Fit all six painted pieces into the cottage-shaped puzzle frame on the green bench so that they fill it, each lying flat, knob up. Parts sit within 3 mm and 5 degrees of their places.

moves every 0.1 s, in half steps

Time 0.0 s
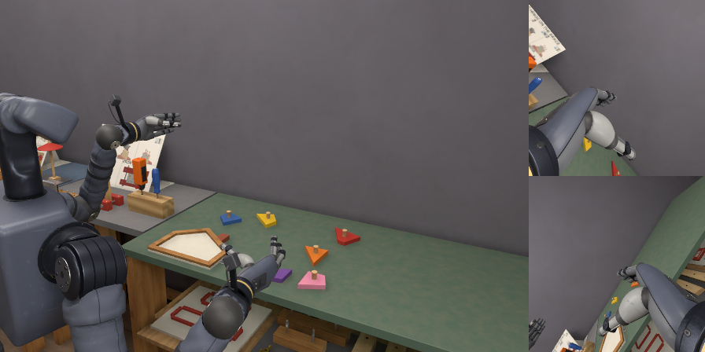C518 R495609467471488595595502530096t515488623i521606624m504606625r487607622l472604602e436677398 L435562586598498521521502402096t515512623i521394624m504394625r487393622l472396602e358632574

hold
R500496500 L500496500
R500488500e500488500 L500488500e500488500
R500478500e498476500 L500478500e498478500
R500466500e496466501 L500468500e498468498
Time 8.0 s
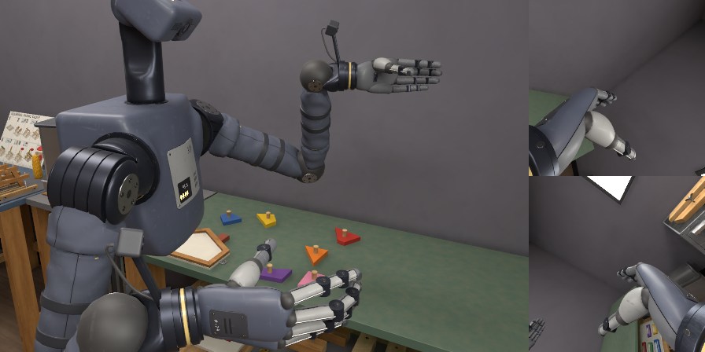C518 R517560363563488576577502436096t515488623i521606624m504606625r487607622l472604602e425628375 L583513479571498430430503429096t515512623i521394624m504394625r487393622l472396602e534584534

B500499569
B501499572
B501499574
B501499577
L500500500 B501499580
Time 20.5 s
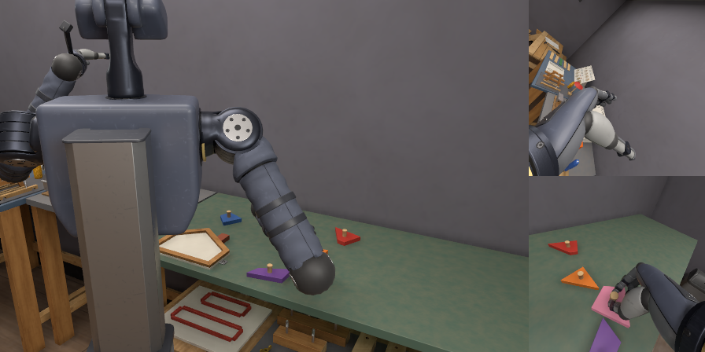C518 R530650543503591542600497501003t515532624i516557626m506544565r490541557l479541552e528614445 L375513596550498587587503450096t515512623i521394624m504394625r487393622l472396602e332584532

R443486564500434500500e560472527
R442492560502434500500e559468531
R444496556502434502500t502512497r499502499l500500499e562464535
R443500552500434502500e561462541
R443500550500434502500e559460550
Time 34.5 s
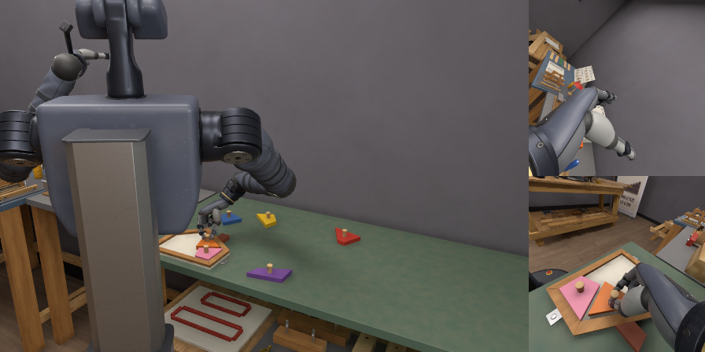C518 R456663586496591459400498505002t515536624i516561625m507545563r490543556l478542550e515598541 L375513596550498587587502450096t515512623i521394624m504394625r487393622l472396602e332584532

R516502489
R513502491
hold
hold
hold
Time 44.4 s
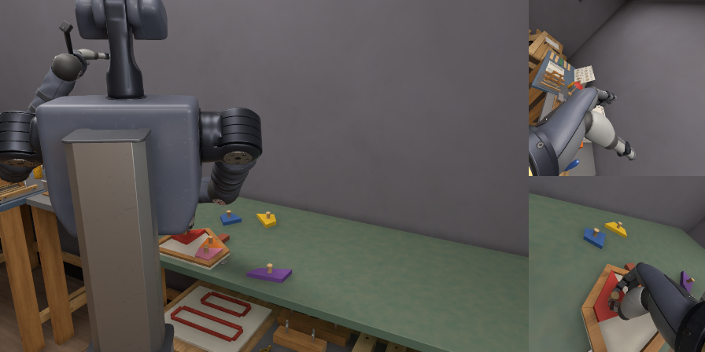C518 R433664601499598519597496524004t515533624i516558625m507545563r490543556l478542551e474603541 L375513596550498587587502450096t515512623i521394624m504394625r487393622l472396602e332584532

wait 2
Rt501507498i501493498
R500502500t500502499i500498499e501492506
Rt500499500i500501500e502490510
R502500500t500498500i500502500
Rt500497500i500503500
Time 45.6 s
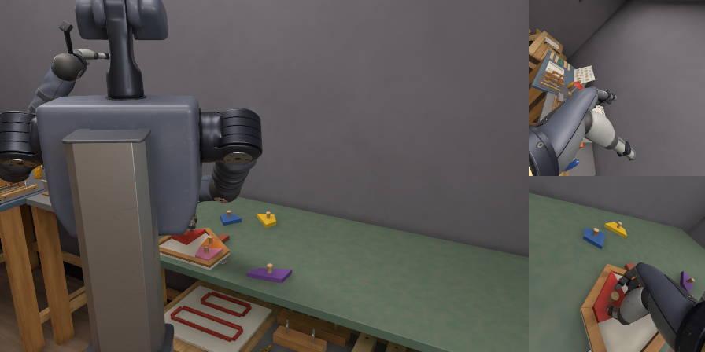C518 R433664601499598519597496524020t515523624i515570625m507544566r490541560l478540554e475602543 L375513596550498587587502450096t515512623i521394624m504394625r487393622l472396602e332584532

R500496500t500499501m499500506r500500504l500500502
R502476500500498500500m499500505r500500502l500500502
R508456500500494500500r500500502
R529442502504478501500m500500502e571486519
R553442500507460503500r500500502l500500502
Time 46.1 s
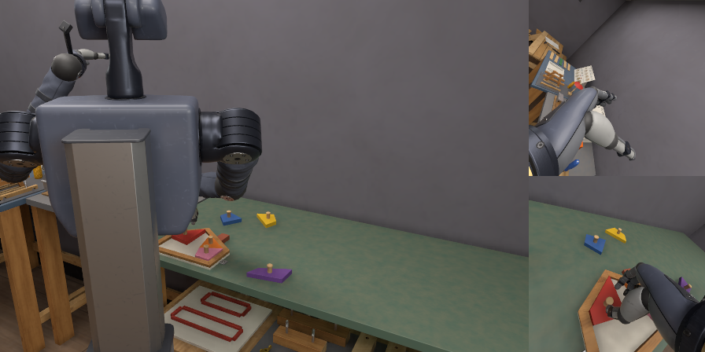C518 R436655601497598520595496531021t515521625i515572625m506543574r490541565l478540558e483600545 L374513596550498587587502450096t515512623i521394624m504394625r487393622l472396602e332584532

R578458491507444505500
R593478478509434506500
R603492464510428508500e693468454
R604500449508426509500l501499500e694450431
R605504435506426509500e684436407
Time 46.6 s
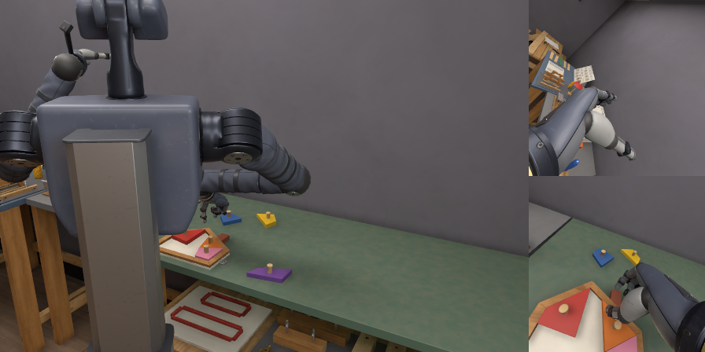C518 R460649594479595521561496579021t515521625i515572625m506543574r490541566l478539559e530593536 L375513596550498587587503450096t515512623i521394624m504394625r487393622l472396602e332584532

R603508423504428511500e664422389
R600508417502434512500e636410384
R595510412502438512500e608406385
R590512409500442512500
R588514405498444513500
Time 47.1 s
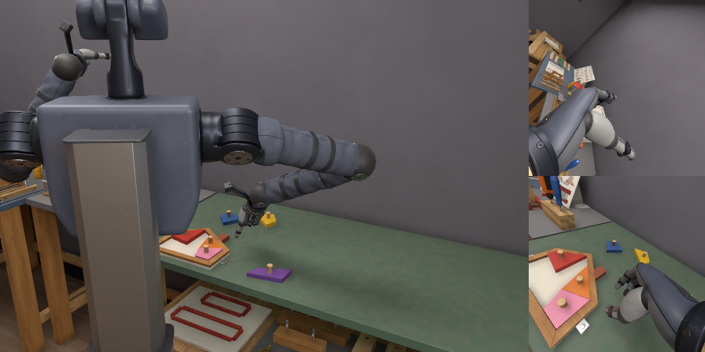C518 R485652571462592505505497600021t515521625i515572625m506543574r490541566l479539559e563571507 L375513596550498587587503450096t515512623i521394624m504394625r487393622l472396602e332584532

R586514406498448511500
R583516404498452509500
R572518411498456509500
R562522421497462507500
R546524442497474505500
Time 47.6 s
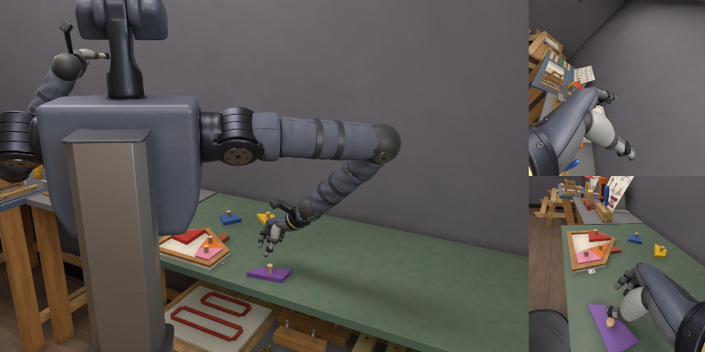C518 R505655546457589486463496593021t515521625i515572625m506543574r490541566l479539559e570555490 L375513596550498587587503450096t515512623i521394624m504394625r487393622l472396602e332584532

R531524461499484504500
R514516479498492502500
hold
R500502500
hold
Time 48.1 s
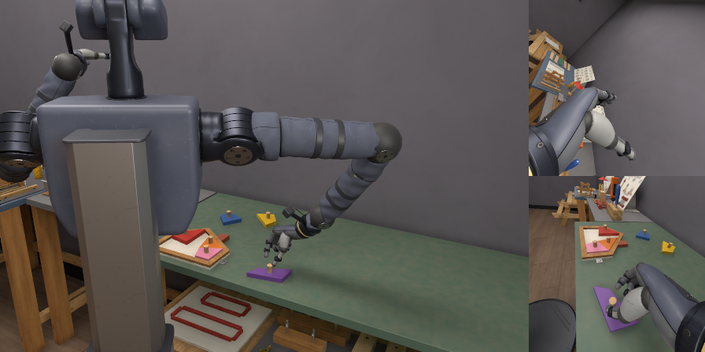C518 R509659540456588482456497590021t515521625i515572625m506543574r490541566l479539559e570555489 L375513596550498587587502450096t515512623i521394624m504394625r487393622l472396602e332584532

Rt500505500i500498501
R500510500t500506500i500496501
R500520500t500506500i500495500
R500526500t500506500i500493500
R500526500t500505500i500493500
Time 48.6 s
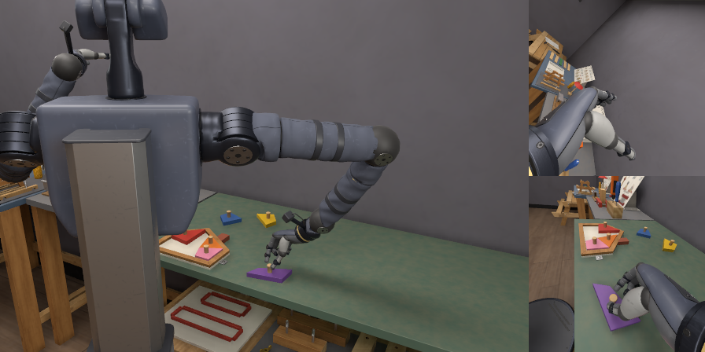C518 R509663540456588482456497590011t515529625i515566626m506543574r490541566l479539559e569558491 L375513596550498587587503450096t515512623i521394624m504394625r487393622l472396602e332584532

R500520500t500505500i500494500
R500514500t500505500i501493500
R500508500t500505500i501493500
Rt500506500i501493500
Rt500504498i501495498
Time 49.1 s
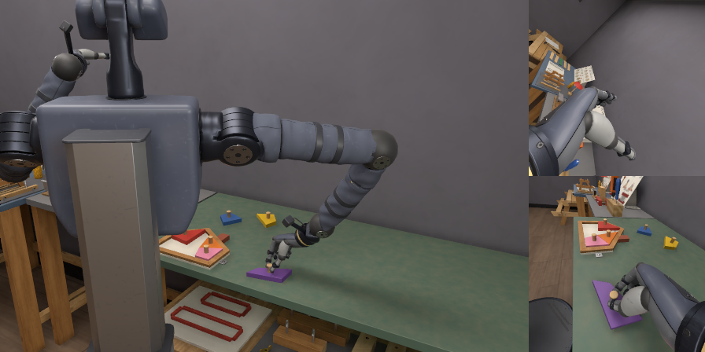C518 R509666541456588482456497590003t515533626i516560627m506544574r490541566l479539559e569560492 L375513596550498587587503450096t515512623i521394624m504394625r487393622l472396602e332584532

Rt500508497i501491496m500500498r500500498l500501499
Rt501513495i502487494m500500497r500500497l500500497
Ri502488496l501500497
Rm500500497r500500497l501500497
Rm500500497r499500497l501501498
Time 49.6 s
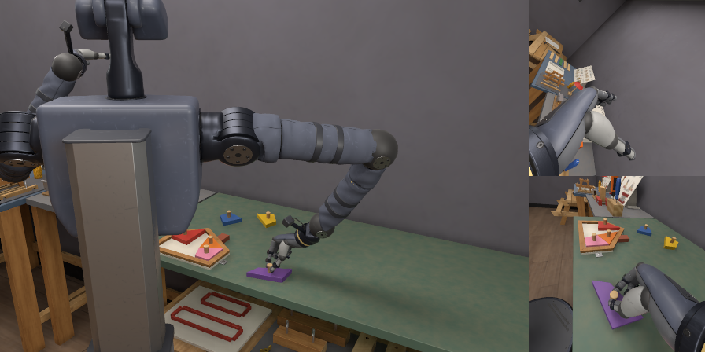C518 R509666541456588482456497590002t515534624i516559626m506544570r491541563l479539556e569560492 L375513596550498587587503450096t515512623i521394624m504394625r487393622l472396602e332584532

R498496500m500500497l500500498
R496480503m500500497r500500497l500500498
R493458505500502500500
R477442517500510500500m500500497r500501497l500501498
R459436530500518500500
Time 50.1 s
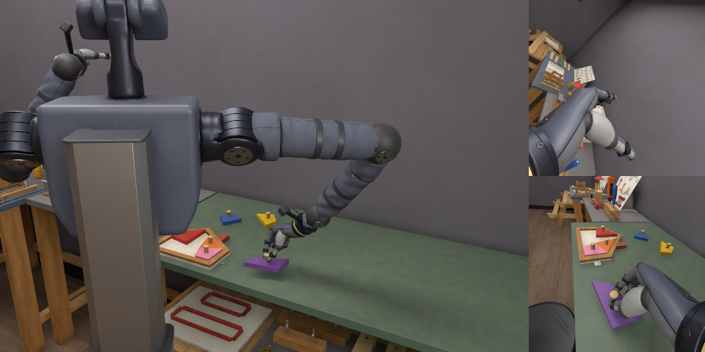C518 R505656543456588484461497592002t515534624i516559626m506544566r490541559l479540553e570556490 L375513596550498587587503450096t515512623i521394624m504394625r487393622l472396602e332584532

R459452530500518500500m500500497r500501497l500501498
R472476522500516500500
R479488516500512500500
R479490516500512500500t502511497m500501498r499501499l500501499
R479488516500512500500
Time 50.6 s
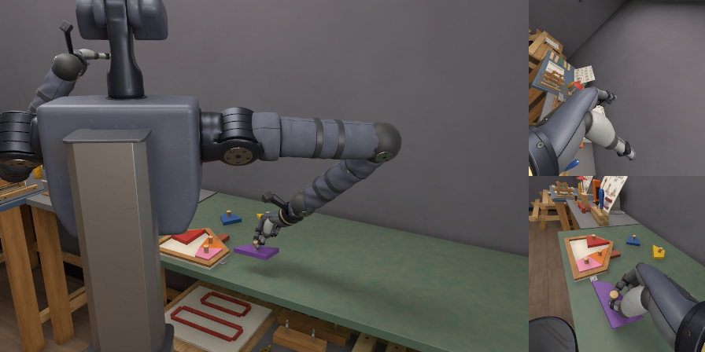C518 R498650549454588490474498596003t515534624i516559626m506545563r490542556l478541551e570555490 L375513596550498587587503450096t515512623i521394624m504394625r487393622l472396602e332584532

R479488516502512502500
R478488514502512502500
R478488514500512500500
R470486522500518500500e495522507
R441484542500538500500e488558523
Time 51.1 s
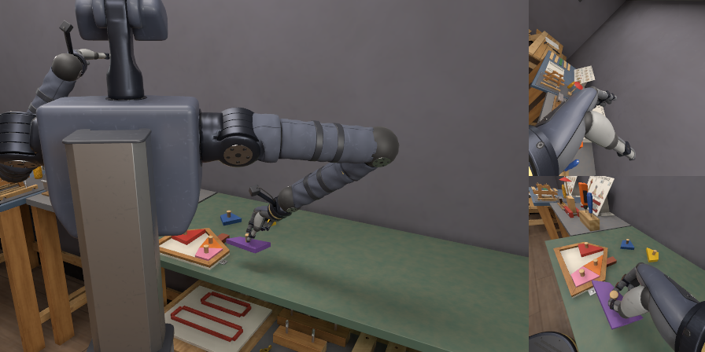C518 R491647555453588498489497599003t515534624i516559626m506545562r490542556l478541551e569558492 L375513596550498587587503450096t515512623i521394624m504394625r487393622l472396602e332584532

R416482559500558500500
R409480567502566500500
R414486562500566498500
R419494557500568498500
R423500554502568500500
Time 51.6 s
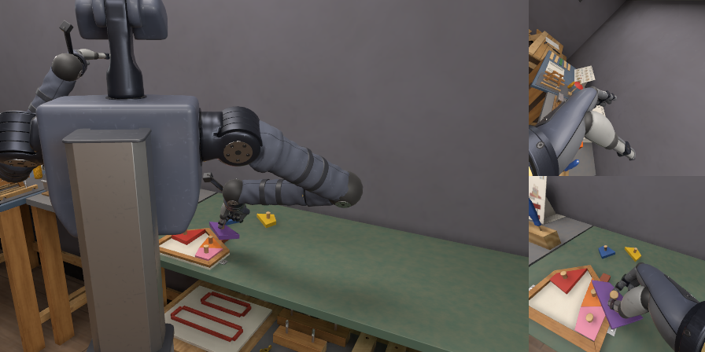C518 R468644572460588525547497588003t515534624i516559626m506545562r490542556l478541551e554590507 L375513596550499587587502450096t515512623i521394624m504394625r487393622l472396602e332584532

R424502551502568500500
R428508549500568498500
R430516546500568498500e340580556
R433526544502566498500e344556547
R441536540502558500500
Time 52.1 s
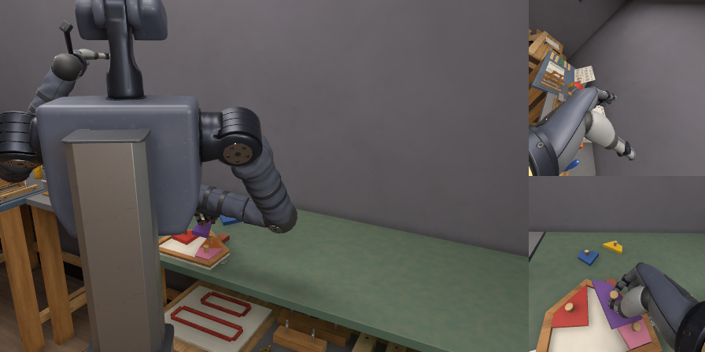C518 R453648584479588542587497549003t515534624i516559626m506545562r490542556l478541551e515616522 L375513596550498587587502450096t515512623i521394624m504394625r487393622l472396602e332584532

R453546530502546500500
R472546516502528498500
R489538506500512500500
R498522502500504500500t502512496r500501500
hold
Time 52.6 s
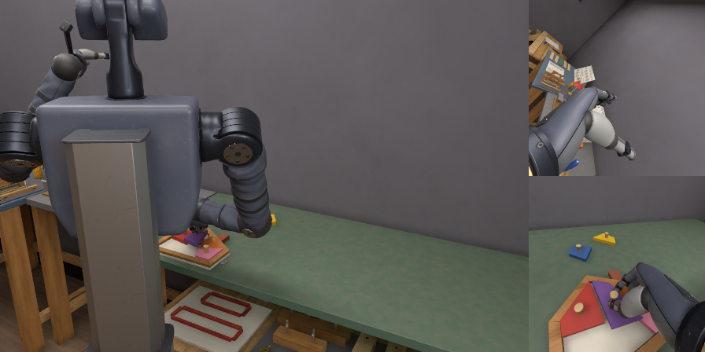C518 R446658589490588546596497527003t515534624i516559626m506545562r490543556l478541551e497620523 L375513596550498587587503450096t515512623i521394624m504394625r487393622l472396602e332584532

hold
hold
R498504500498502500500
R500508500
R500514500498502500500
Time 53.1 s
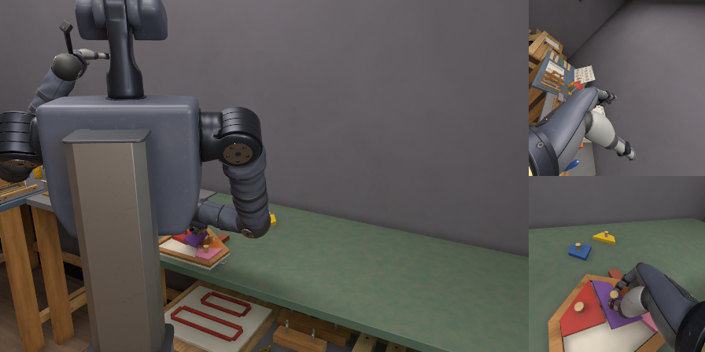C518 R446659589491589546597497526003t516534624i516559626m506545562r490543556l478541551e496620523 L375513596550498587587502450096t515512623i521394624m504394625r487393622l472396602e332584532

R500518500
R500518498
R500514500
R504510511e502494508
R509506523
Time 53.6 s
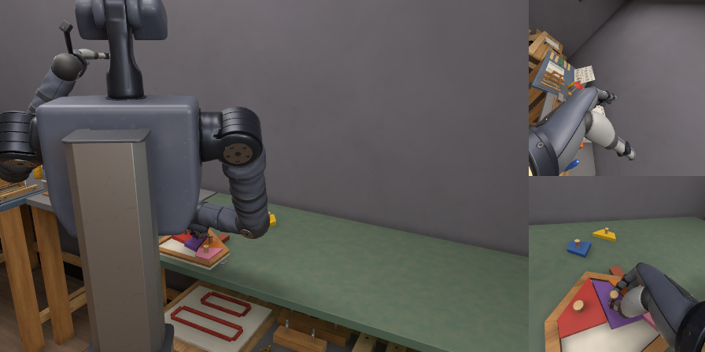C518 R447663590491589545597497525003t516534624i516559626m506545562r490543556l478541551e496620522 L375513596550498587587502450096t515512623i521394624m504394625r487393622l472396602e332584532

R509504523
R505502515
hold
hold
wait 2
R500502500t502509498i501491497
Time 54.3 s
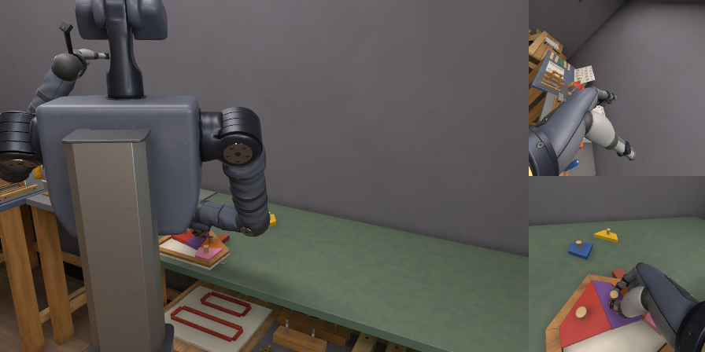C518 R448664593491589545597497526003t516534624i516559626m506545562r490543556l478541551e496619524 L375513596550498587587502450096t515512623i521394624m504394625r487393622l472396602e332584532

Rt500503499i500497499
R500500500t500499500i500501500
Rt500498500i500502500
Rt500497500i500503500
Rt500496500i499504500
Rt500489500i499511500m500499505r500498503l500499503
R500498500t500491500m500499504r500497504
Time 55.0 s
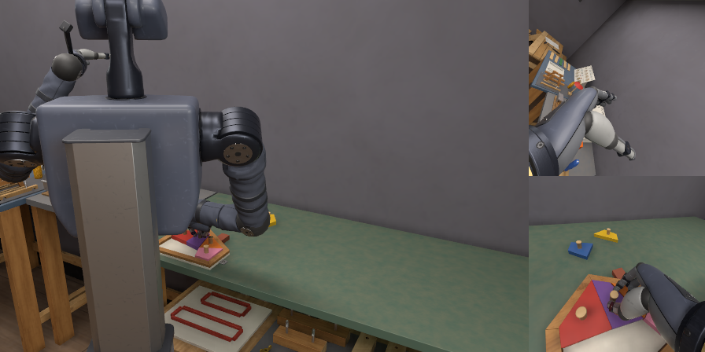C518 R448664593491589545597497526012t515528625i515565626m506545563r490543557l478541551e496620524 L375513596550498587587502450096t515512623i521394624m504394625r487393622l472396602e332584532

Rm500499508r500498507l501498506
Rm500500505l501499503
Rm500500506r500500504
R502490500i500499499m500499503l500500502
R505470503m500500502r500500502
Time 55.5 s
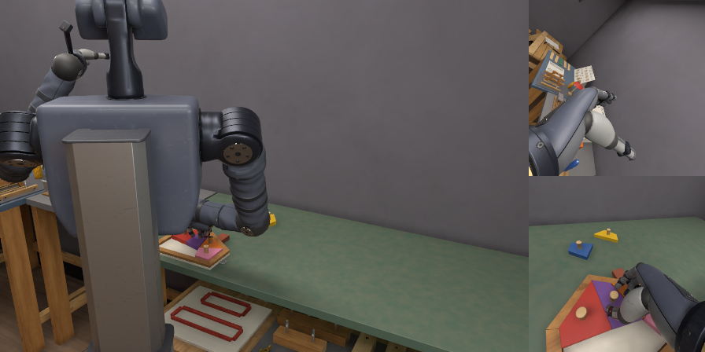C518 R448663593491589545597497526021t515522624i515572626m506543572r490540564l478539556e496619524 L375513596550498587587502450096t515512623i521394624m504394625r487393622l472396602e332584532

R516450511m500500502r500500502
R533440524500496500500l500500502
R553444541502494500500e551474523
R572458555502494500500l501500501e561470521
R582474564502494502500l501500501e564472514
